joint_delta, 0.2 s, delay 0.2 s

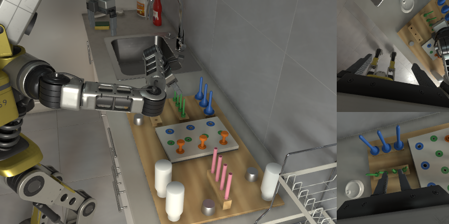R joints 75 47 -75 93 -130 88 77, 570 -294 141, 44 -28 -86, -54 -84 -1, 29. L joints 134 0 -102 66 -46 98 -115, 401 -50 396, 0 0 -100, 0 -100 0, 110. Torso joints 384. Base. Camera -454 -1072 949, 63 51 -58, 64 -77 2

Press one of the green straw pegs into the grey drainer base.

R471487489452478449489500 B500500500
